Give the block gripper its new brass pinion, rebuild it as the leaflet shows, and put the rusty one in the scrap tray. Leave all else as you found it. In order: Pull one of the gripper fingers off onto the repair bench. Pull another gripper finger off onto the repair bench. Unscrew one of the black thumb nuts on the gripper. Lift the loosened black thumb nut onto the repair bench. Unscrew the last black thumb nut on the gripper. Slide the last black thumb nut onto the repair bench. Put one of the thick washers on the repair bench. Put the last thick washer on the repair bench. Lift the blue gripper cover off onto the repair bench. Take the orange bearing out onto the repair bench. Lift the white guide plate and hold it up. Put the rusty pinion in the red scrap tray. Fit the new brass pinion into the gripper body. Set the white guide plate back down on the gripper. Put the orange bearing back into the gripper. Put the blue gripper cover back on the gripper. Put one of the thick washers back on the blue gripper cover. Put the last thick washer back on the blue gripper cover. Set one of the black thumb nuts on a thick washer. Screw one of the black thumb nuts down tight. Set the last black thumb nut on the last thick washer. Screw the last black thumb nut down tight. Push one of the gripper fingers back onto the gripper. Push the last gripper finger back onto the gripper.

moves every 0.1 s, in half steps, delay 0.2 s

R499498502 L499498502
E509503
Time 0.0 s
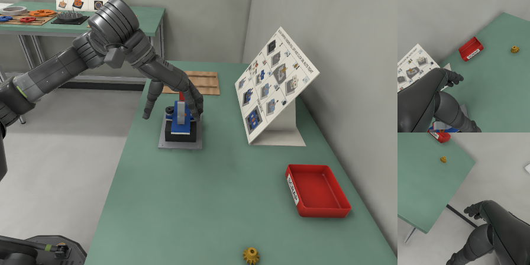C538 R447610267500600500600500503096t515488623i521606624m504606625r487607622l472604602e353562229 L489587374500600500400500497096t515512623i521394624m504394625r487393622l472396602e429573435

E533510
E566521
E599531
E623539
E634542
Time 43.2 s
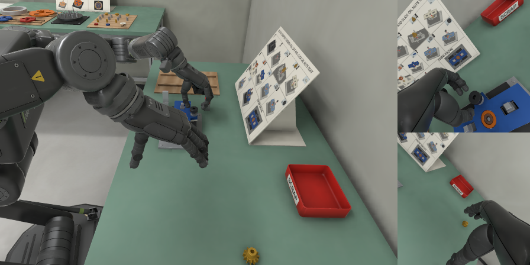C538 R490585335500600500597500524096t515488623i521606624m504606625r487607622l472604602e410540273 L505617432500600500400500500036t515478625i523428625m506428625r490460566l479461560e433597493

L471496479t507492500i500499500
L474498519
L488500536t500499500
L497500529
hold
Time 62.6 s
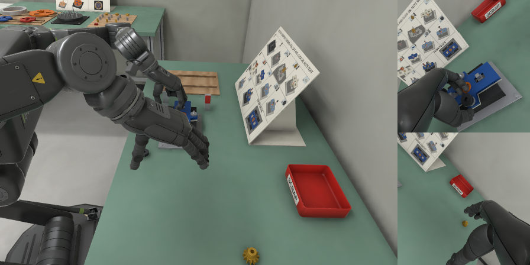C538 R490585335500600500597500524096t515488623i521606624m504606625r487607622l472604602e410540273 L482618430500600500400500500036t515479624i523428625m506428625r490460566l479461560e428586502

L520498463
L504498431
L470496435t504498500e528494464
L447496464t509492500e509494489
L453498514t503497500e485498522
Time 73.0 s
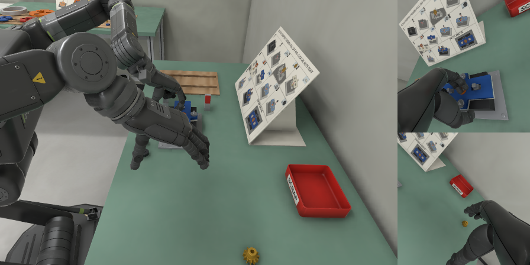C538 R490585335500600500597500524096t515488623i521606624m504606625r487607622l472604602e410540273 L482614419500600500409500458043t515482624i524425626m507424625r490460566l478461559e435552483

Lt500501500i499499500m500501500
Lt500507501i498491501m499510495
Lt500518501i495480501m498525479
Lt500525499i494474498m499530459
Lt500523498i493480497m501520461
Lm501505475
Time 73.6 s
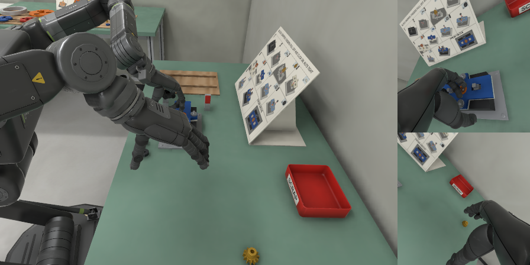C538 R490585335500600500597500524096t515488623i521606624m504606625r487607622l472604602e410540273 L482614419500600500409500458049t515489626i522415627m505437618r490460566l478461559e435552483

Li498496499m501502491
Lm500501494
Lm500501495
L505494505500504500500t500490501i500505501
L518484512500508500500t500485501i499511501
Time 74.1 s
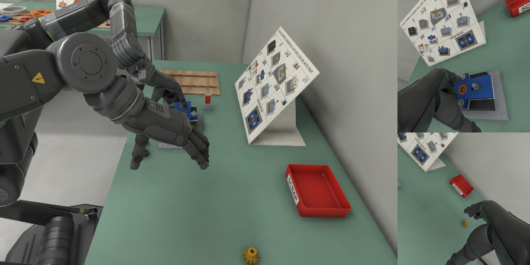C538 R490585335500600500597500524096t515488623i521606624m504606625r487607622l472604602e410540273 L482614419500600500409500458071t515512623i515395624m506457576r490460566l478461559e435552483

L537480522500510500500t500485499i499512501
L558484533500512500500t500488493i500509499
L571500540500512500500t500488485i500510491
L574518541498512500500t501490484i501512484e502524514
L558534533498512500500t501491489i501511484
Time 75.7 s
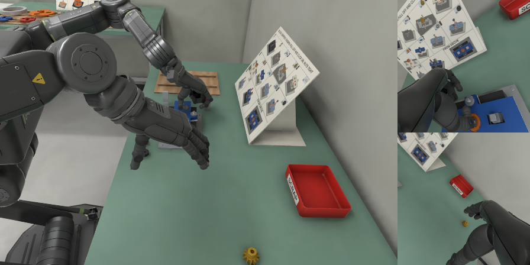C538 R490585335500600500597500524096t515488623i521606624m504606625r487607622l472604602e410540273 L502620429500600500403499474020t516477606i517429608m506457575r490460566l478461559e435560489

hold
hold
L498508502i500500501
L500518502
L498526502502502500500
L498526500
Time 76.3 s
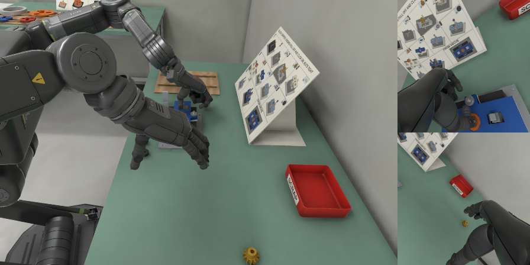C538 R490585335500600500597500524096t515488623i521606624m504606625r487607622l472604602e410540273 L502620429500600500403500474018t517476606i517430607m506457574r490460566l478461559e435560489

L498516500500500498500
hold
hold
L496498502t500498501i500503500
Lt500496501i500505500
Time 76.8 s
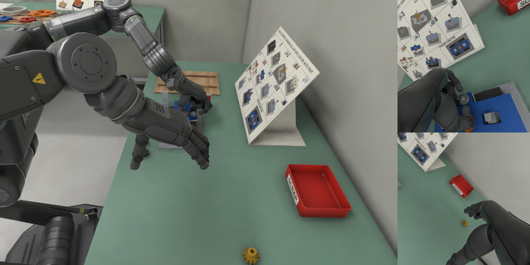C538 R490585335500600500597500524096t515488623i521606624m504606625r487607622l472604602e410540273 L502625429500600500403500475018t517476606i517430608m506457574r490460566l478461559e435563489

Li500505500
Lt501496500i501505500
Li501505500
Lt501498500i501505500
Lt500497500i500505500
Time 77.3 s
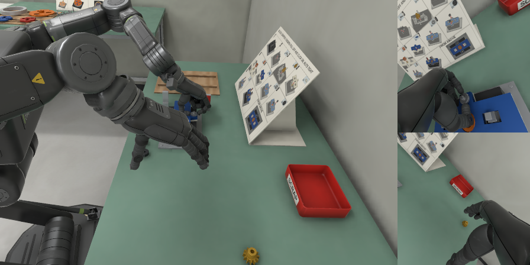C538 R490585335500600500597500524096t515488623i521606624m504606625r487607622l472604602e410540273 L502625429500600500403500475011t517472607i518436608m506457574r490460566l478461559e435563489

Lt500500499i500502499
Lt500498498i501503498m500500498r500500498l501499498
Lt500497498i501504497m500500497r500500497l501499497
L498498500t500495498i500505498m500500497
L498488500t500496499m500500497r500500497l501500498
L498478502i501506498m500500497r500500497l501500498
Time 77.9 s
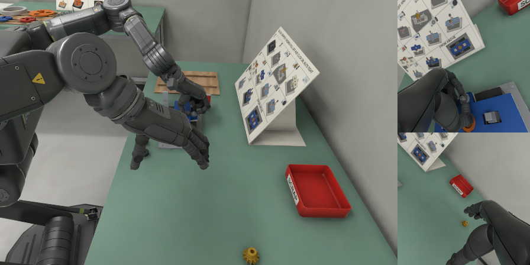C538 R490585335500600500597500524096t515488623i521606624m504606625r487607622l472604602e410540273 L502625429500600500403500475008t518471606i518438607m506457573r490460564l479461558e435563489

L498468502m500500497l500500498e496482498
L498466502m500500497r500500497l500500498e496478497
L498476500
Lm500500497r500499497l500499498
hold
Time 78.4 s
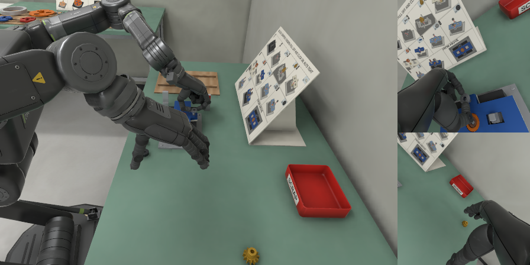C538 R490585335500600500597500524096t515488623i521606624m504606625r487607622l472604602e410540273 L502620429500600500403500474008t518470607i518438608m506457568r490460560l479460554e435560489

Lm500500497l500499498
Lm500499498r499499498
L492484501
L480462498500500502500
L455448493498500502500m500499499r500498499l500499499
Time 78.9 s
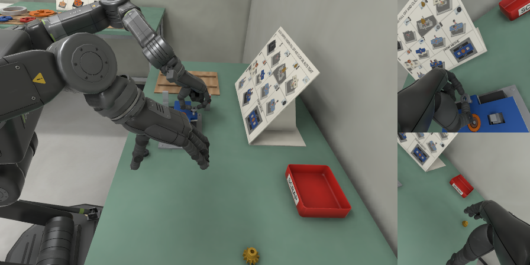C538 R490585335500600500597500524096t515488623i521606624m504606625r487607622l472604602e410540273 L502620429500600500403500475008t518470607i518438608m506456564r490459557l478459552e434559489

L424452485
L399468480498500502500e476464517
L389482479498500502500
L387496479498500502500
L387506479498500502500
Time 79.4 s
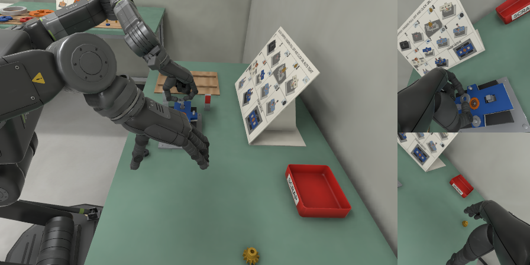C538 R490585335500600500597500524096t515488623i521606624m504606625r487607622l472604602e410540273 L489610426499600499403499475009t518470607i518438608m506455563r490457556l478458551e430553492

L391524479498500504500e498490498
L401544480
L422570485498500504500
L453594492496500502500
L478602499496500502500
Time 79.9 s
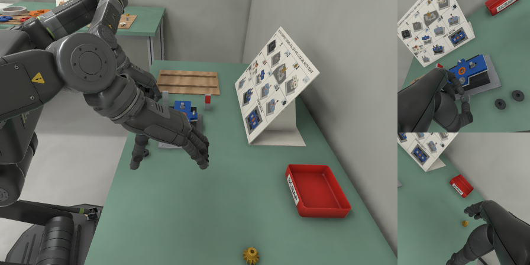C538 R490585335500600500597500524096t515488623i521606624m504606625r487607622l472604602e410540273 L461614421498600498403498474009t518470607i518438608m506455563r490457556l478458550e429550493

L492596501e525558489
L496578500498500502500e519544488
L498554500
L498528502t500498499i500503499
L498510502t499500500i500501500
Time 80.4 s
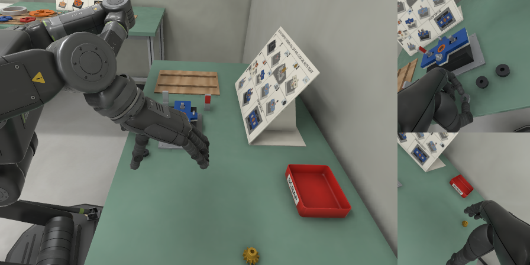C538 R490585335500600500597500524096t515488623i521606624m504606625r487607622l472604602e410540273 L455638419496600496403495475009t518470607i518438608m506455563r490457556l478458550e435563490

Lt500501500i500499500
Lt500502500i500498500
Lt500503500i500497500
Lt500504500i500495500m500500501r500501501l500500501
Lt499505499i499493499m500501505r500502504l500501503
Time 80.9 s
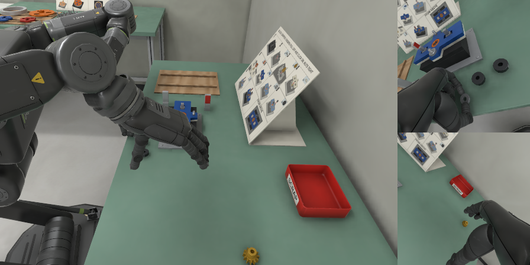C538 R490585335500600500597500524096t515488623i521606624m504606625r487607622l472604602e410540273 L455642419496600495403495474010t518471607i518437608m506455563r490457556l478458550e436566490

Lm500502507l501503504
Lm500502508r500501507l500501504
Lm500500506r500501505l500501502
Lm500500504r500501504l500500502
Lr500500502
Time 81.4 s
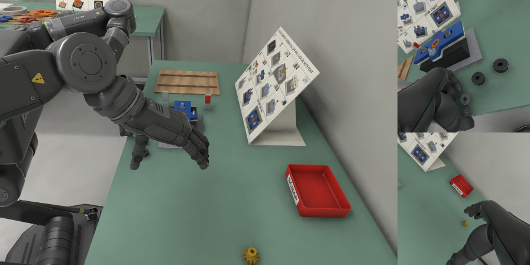C538 R490585335500600500597500524096t515488623i521606624m504606625r487607622l472604602e410540273 L455642419496600495403495474019t517477606i517430607m506457570r490459560l478461554e436566490

Lm500500501r500500502l501500502
Lr500500502
Ll501500502
L498494502m500500501l500500502
L500472502
L502444502
L509416505502500500500
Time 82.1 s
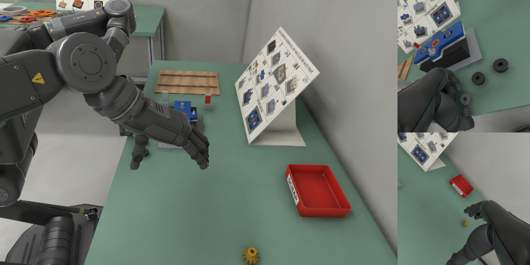C538 R490585335500600500597500524096t515488623i521606624m504606625r487607622l472604602e410540273 L455641419496600495403495474019t517477606i517430607m506457574r490460566l479461558e436566490

L521402510502500498500e473436513
L545408519504500498500
L568428526504500498500
L587460534504500498500
L595486537
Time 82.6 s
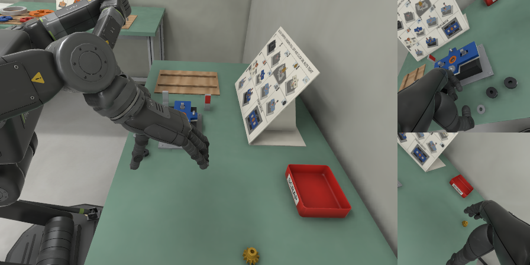C538 R490585335500600500597500524096t515488623i521606624m504606625r487607622l472604602e410540273 L460622421497600497403497474019t517477606i517430607m506457574r490460566l478461559e430553493

L582508532504500498500e503514506
L559518525503500496500e506510499
L532514512
hold
hold
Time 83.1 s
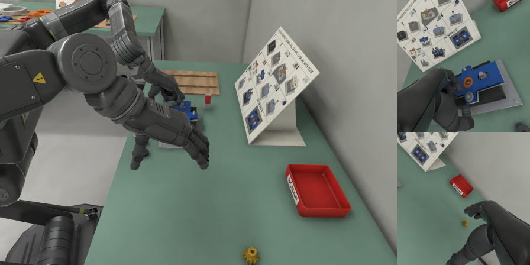C538 R490585335500600500597500524096t515488623i521606624m504606625r487607622l472604602e410540273 L479618428498600500403498474019t517477606i517430607m506457574r490460566l478461559e429555496

hold
hold
L498508502
L496518500
L496528500
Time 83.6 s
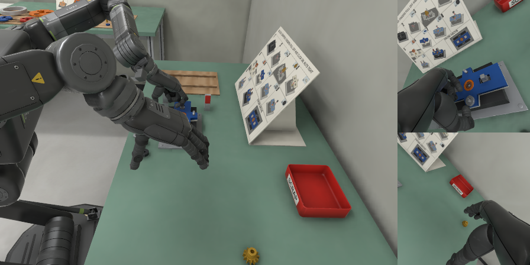C538 R490585335500600500597500524096t515488623i521606624m504606625r487607622l472604602e410540273 L482620429500600500403500474019t517477606i517430607m506457574r490460566l478461559e429555496

L498528500
L498516502
L498504502
hold
Lt500497500i500502500
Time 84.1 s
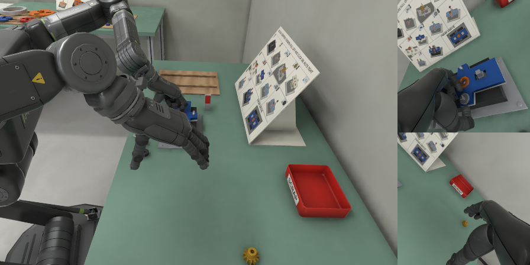C538 R490585335500600500597500524096t515488623i521606624m504606625r487607622l472604602e410540273 L482625429500600500403500474019t517477606i517430607m506457574r490460566l478461559e430558495

Lt501495500i501504500
hold
Li500504501
Lt500498500i500504501
Li500504501
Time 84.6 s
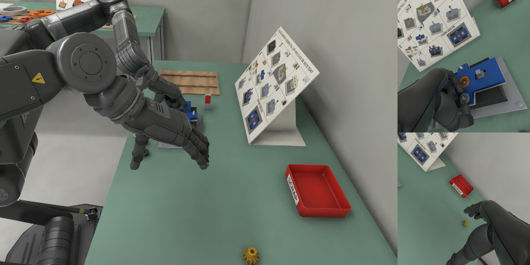C538 R490585335500600500597500524096t515488623i521606624m504606625r487607622l472604602e410540273 L482626429500600500403500474013t517472606i518433607m506457574r490460566l478461559e430559496

Lt500498500i500505500
Lt500497500i500505500
Lt500501500i500501500
Lt500498499i500502499m500500498r500500499l501500499
Lt501496498i501503498m500500497r500500497l501500497
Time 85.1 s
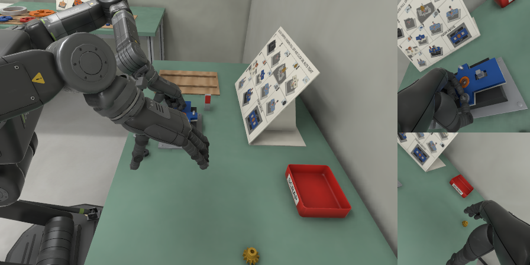C538 R490585335500600500597500524096t515488623i521606624m504606625r487607622l472604602e410540273 L482625429500600500403500474008t517470607i518438608m506457574r490460566l478461559e430558496

L498490500m500500497
L498480500i501505499m500500497r500500497
L498470502t500496498i501505498m500500497r500500497l500500498
L498466502m500500497l500500498
L498476502t500496498m500500497r500500497l500499498
